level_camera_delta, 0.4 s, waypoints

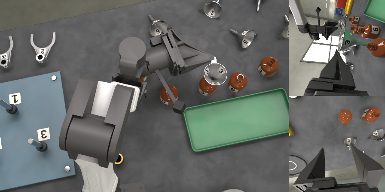R 421 822 416, 0 100 -8, -99 -1 -12, 75. L 123 817 325, 93 4 37, -5 100 2, 0. Camera 946, -3 96 28, 100 3 0

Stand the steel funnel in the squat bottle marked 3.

L497508503500499500500
